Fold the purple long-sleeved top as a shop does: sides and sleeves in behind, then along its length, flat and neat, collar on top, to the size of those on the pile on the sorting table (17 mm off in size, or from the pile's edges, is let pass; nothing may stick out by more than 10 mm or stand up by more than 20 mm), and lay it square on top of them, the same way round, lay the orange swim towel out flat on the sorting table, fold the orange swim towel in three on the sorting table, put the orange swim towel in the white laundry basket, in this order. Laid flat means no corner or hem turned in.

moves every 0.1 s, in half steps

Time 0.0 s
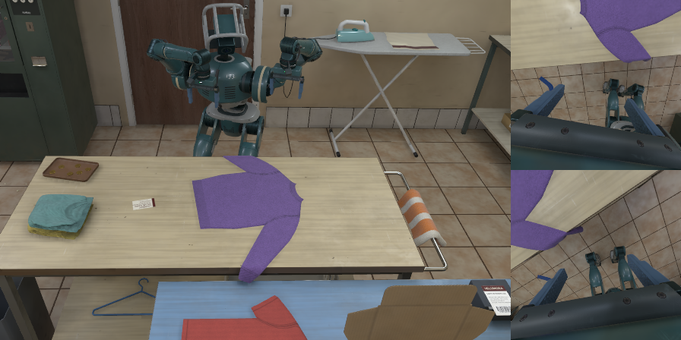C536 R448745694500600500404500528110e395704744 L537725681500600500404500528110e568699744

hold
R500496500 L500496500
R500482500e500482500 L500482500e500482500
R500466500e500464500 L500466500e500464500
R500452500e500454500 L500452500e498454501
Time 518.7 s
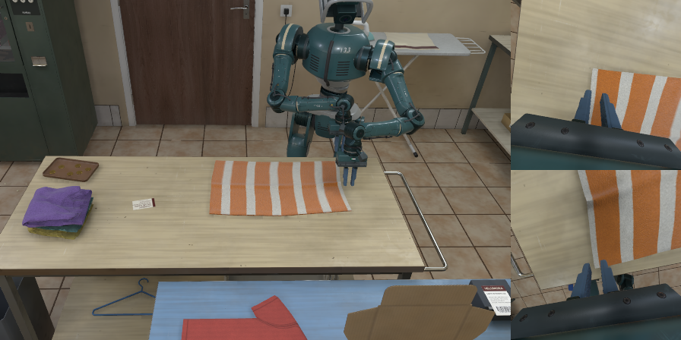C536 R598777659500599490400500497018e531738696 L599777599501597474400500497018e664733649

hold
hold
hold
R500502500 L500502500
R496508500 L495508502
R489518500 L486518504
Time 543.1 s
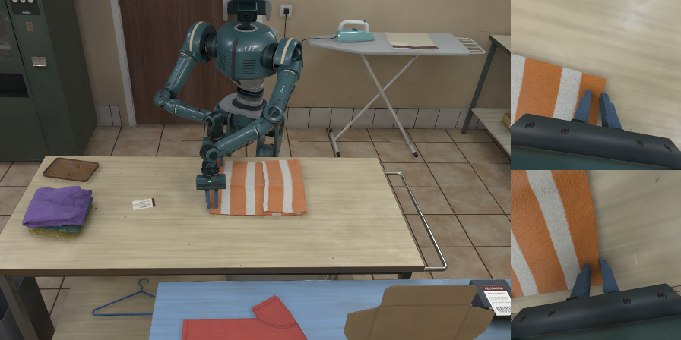C536 R467799655505599490400505501019e406748708 L468798584506595471400505497016e522730645

R510506502500500500492 L511502500500498500492
R507506501500500500500
R503506501500500500495 L504504498500500500496
hold
R501506502500500500496 L502504499500500500497
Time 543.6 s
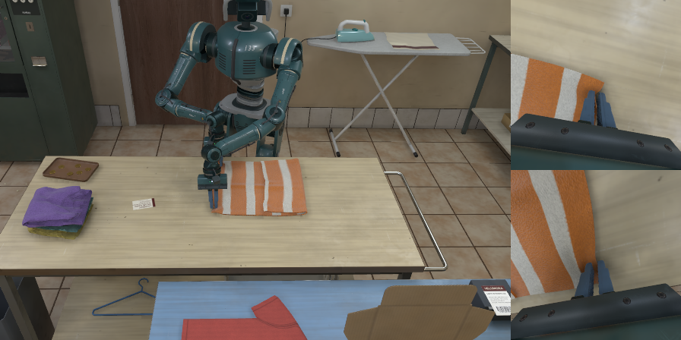C536 R468799655506599489400506502007e407748708 L469798584506595471400505496005e524731645

hold
R498508501501500502497
hold
L502508499502500499497
R498506501 L502506499
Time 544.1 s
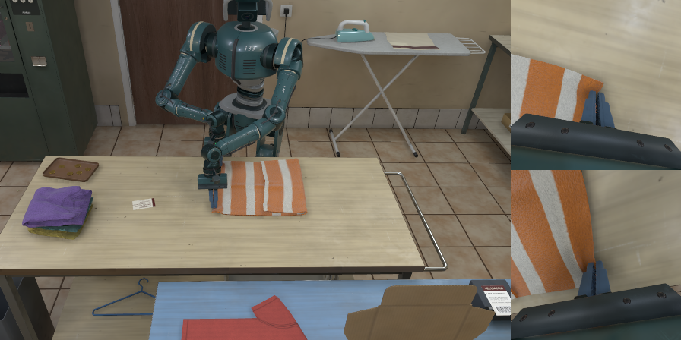C536 R468799655505599489400505502004e407748708 L469797584506595471400505496004e524730644

R498498501503498501500 L501498502
R500484500 L503488501501500502500
R504464500502498504500 L504472500
R506450499500496504500 L507456501500500504500
R511446500499496507500 L509446500499500507500
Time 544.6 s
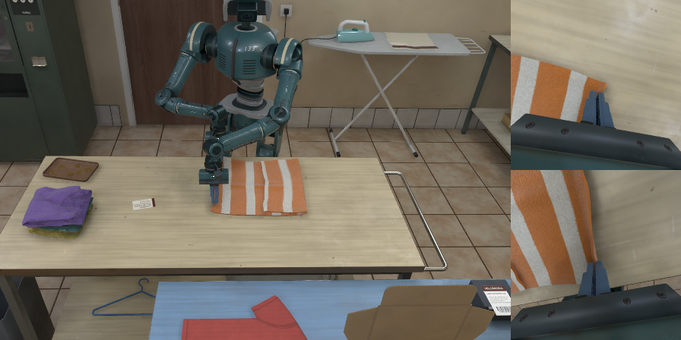C536 R469792655503599490400503500003e408746706 L470792584504596471400503496003e528729643

R511446500500496511500 L513444499498500510500
R513446501500496511500e517470466 L515446500499500512500e547496492
R515448500500496511500 L520450500499500512500
R516460502500498509500 L517462499497500508500
R512474501501498506500e512476477 L513470499498500505500
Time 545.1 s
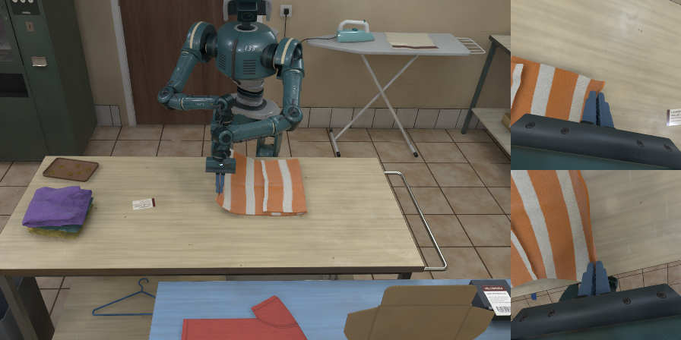C536 R473778655495599489400494497003e412740698 L475778584496595469400494496003e540727640

R504486500500498504500 L506484499
R500496500
hold
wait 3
B500501500
B499503500
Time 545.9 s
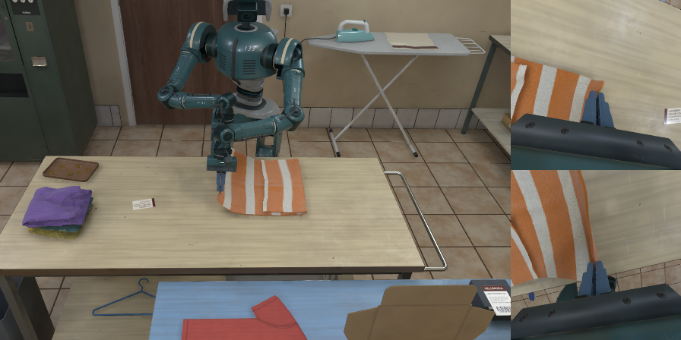C536 R473777655493599489400493496003e412738696 L475777584495595469400494496003e542727640

B497507500
B494511500
B491517500
B489521500
B488525500
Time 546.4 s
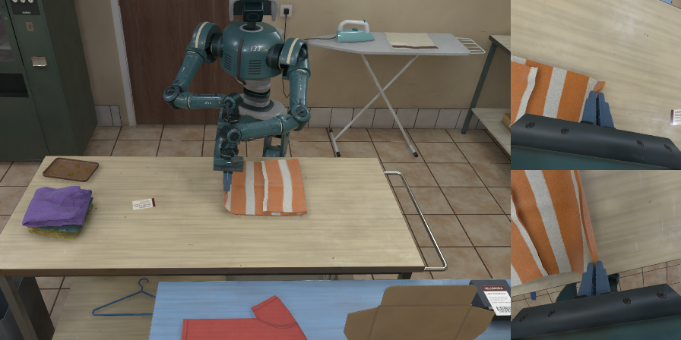C536 R479777655494599489400493496003e420738697 L481777584495595469400494496003e549727640

L500500500501500502500 B486529500
B484532501
L503500501 B483535501
B482536500
B482538500
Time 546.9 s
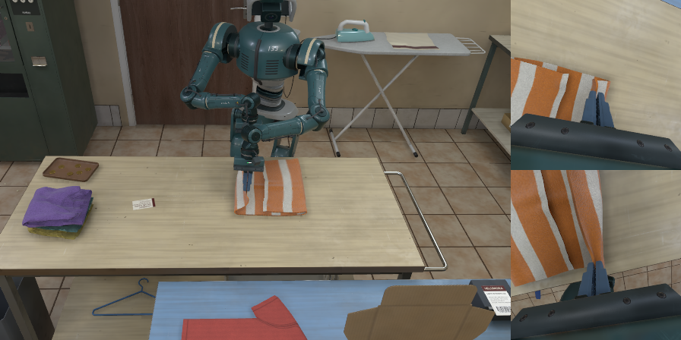C536 R500777656493599489400493496003e439738697 L502777585495595469400493496003e569727641

B481538500
B481538500
B482537500
B482537501
B483535501
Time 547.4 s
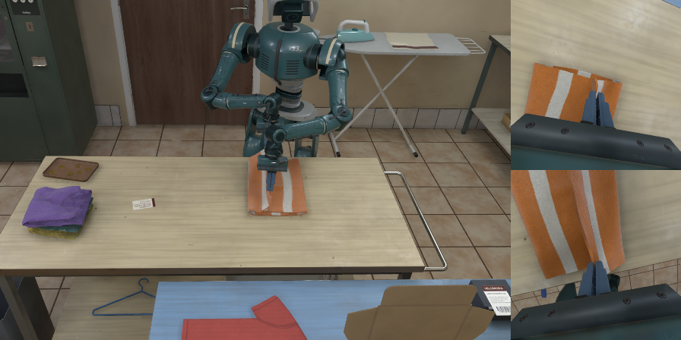C536 R522777657493599489400493496003e461738698 L524777586495595469400493496003e591727642

B484532500
B486528500
B488525500
B490521500
B492516500
